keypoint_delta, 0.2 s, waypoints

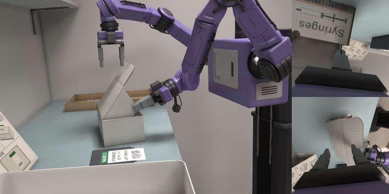R -139 115 1137, -2 100 -6, 98 3 22, 68. L -51 262 1013, -90 37 -21, 24 2 -97, 2. Base. Camera 391, -2 22 98, 100 7 0

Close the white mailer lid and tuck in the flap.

R515516506500500499499500503 L500500500498501504500501496 B500500500
